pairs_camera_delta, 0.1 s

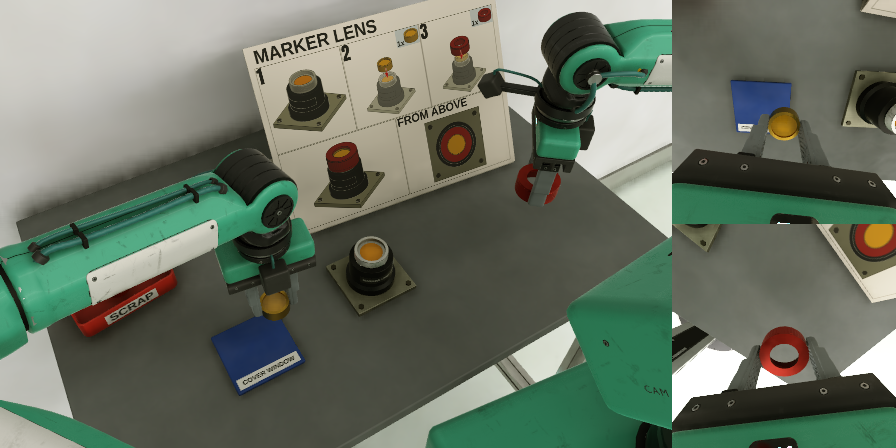R 282 -61 852, 2 64 76, 19 -75 63, 57. L -82 100 802, 2 65 76, 93 -30 23, 38. Camera 757, -2 -65 -76

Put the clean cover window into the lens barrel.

R: position x=+0 y=+0 z=+0 rotation rx=-0.1 ry=-0.1 rz=+0.1 grip=-10 | L: position x=+39 y=-34 z=+1 rotation rx=-2.0 ry=+0.6 rz=-0.5 grip=-10
